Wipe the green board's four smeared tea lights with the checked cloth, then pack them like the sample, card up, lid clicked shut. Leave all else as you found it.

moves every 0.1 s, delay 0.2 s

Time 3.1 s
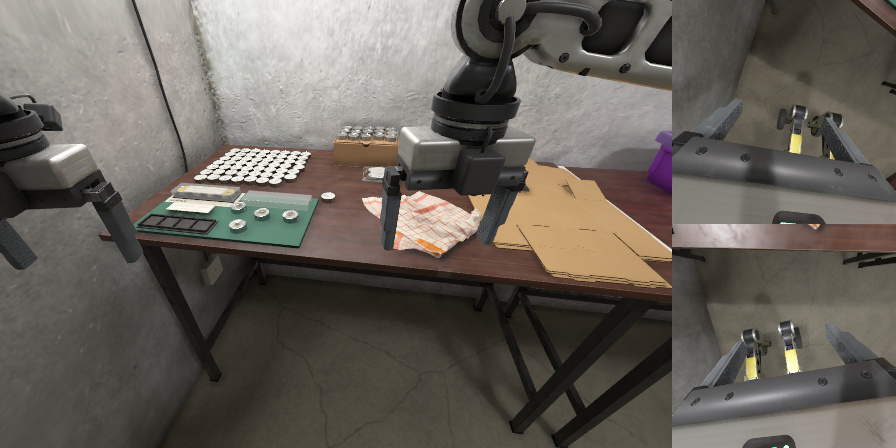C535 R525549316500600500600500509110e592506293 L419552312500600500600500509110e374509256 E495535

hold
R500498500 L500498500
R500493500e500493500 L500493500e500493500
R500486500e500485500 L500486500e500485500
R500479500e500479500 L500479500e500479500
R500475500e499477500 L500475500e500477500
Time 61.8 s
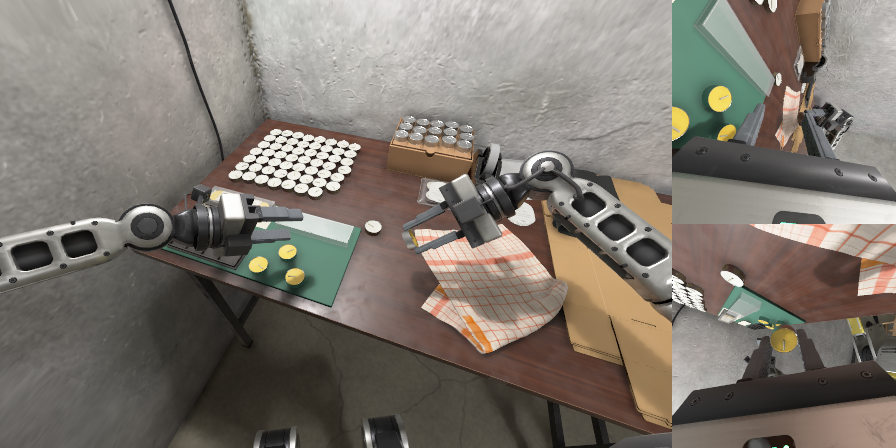C548 R531596328424564493541540418035e605569268 L476591333580544540548412502052e378544268 E494549

R521508496501500487500 L493506498490492507500e503477510
R524509495501500485500 L493506499489491508500e501494503
R527509495501500483500 L492508499489489508500e500505499
R529510494502500482500 L491508499488488508500
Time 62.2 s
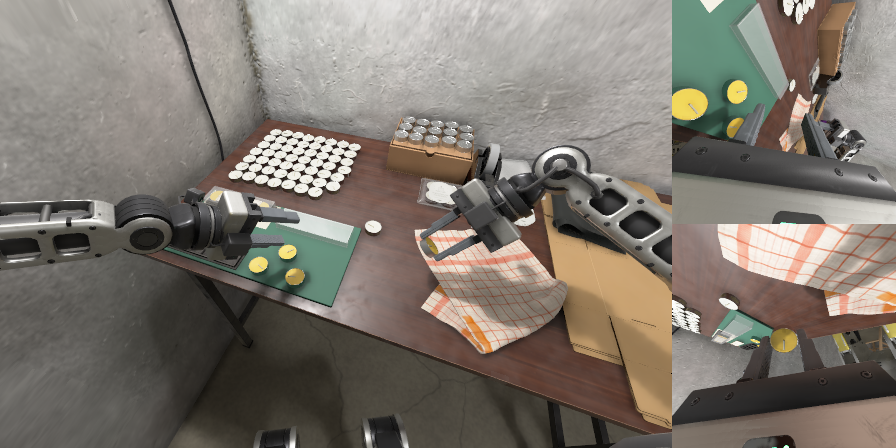C548 R540599326438578494549533419035e609564267 L473594333570558541555419520052e379534272 E494549

R530510494502499482500 L491508499488488509500
R530510494502499481500 L491507498488489509500
R530510494501500481500 L491507498488489509500
R531509495502500481500 L491507498488489509500
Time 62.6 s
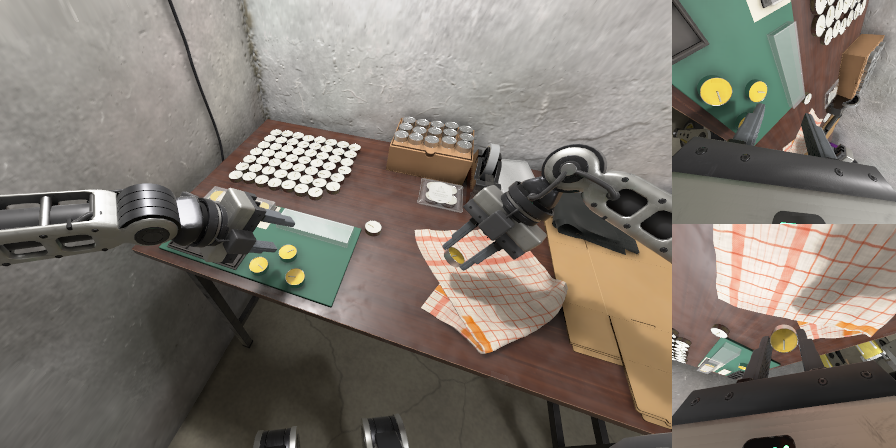C548 R553604324461592496557520420035e613558265 L469597332555573541559432542052e380536274 E494549

R531509494502500482500 L492507497488489509500
R530509494502500482500 L491507497488488509500
R526513494501500484500 L491506497488488509500
R520520496501500487500 L491506496487489509500
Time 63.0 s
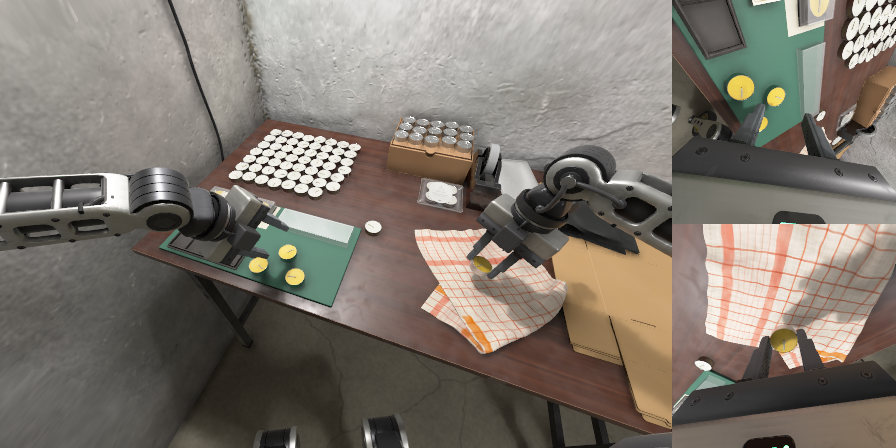C548 R566608321487599499560507420035e615553264 L465600331538586535558449563052e383534278 E494549

R513522498501500492500 L491506496487489509500
R505517499 L491506496488489509500
R501510500 L491506496488489509500e513493513
R499504500 L492506496488489509500
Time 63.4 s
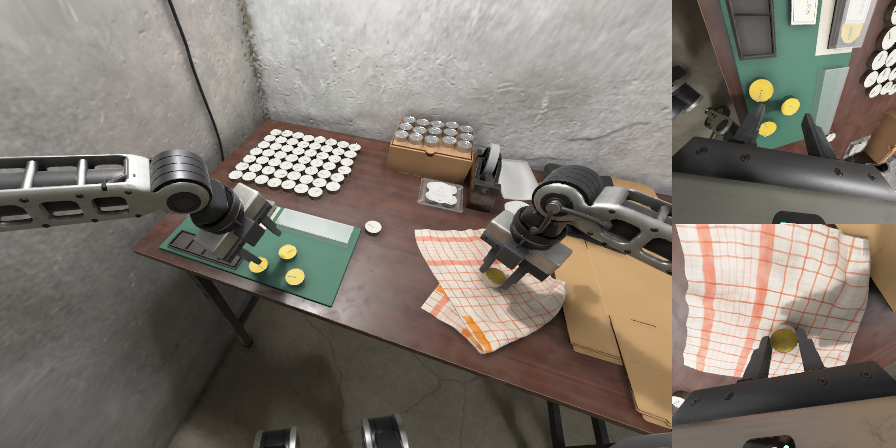C548 R572616320500600500561500420035e615554263 L461603329521595523551469580052e388532284 E494549

L492505496488489509500
L492506496488489509500
L493505497490491508500
L495503497492493506500
